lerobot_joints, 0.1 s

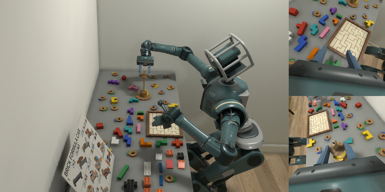R joints 110 58 -93 79 -39 83 -61, 506 -242 166, 5 74 -67, 100 -7 0, 45. L joints 83 78 -62 114 -59 71 -32, 418 234 116, 24 -66 -71, -94 -34 0, 62. Torso joints 164. Base. Camera 525 1710 1135, -1 -87 -50, -100 -1 3
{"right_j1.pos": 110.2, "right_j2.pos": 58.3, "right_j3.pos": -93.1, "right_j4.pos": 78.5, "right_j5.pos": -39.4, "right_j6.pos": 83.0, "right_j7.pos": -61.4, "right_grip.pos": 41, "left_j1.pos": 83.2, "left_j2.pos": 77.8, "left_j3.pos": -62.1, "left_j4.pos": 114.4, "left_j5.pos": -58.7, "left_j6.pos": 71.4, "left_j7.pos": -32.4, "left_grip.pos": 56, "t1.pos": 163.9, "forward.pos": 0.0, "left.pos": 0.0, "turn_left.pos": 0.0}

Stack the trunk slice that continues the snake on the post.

{"right_j1.pos": 106.6, "right_j2.pos": 60.2, "right_j3.pos": -94.8, "right_j4.pos": 81.7, "right_j5.pos": -40.0, "right_j6.pos": 78.7, "right_j7.pos": -64.5, "right_grip.pos": 35, "left_j1.pos": 83.2, "left_j2.pos": 77.8, "left_j3.pos": -62.1, "left_j4.pos": 114.4, "left_j5.pos": -58.7, "left_j6.pos": 71.4, "left_j7.pos": -32.3, "left_grip.pos": 56, "t1.pos": 163.8, "forward.pos": 0.0, "left.pos": 0.0, "turn_left.pos": 0.0}
